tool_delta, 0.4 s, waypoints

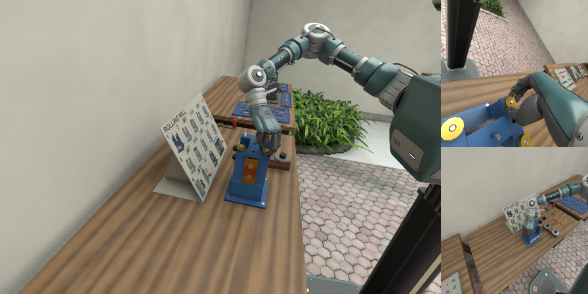R 174 380 676, 0 100 -1, 49 -1 -87, 17, tips 14 31 124, 23 64 125, 6 61 124, -10 43 56, -22 42 51. Base. Camera 1362, 4 49 87, 100 -8 0

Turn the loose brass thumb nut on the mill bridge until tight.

R503500500500501497503t500498500i500501500m500501500r500500500l500500500 B500500499
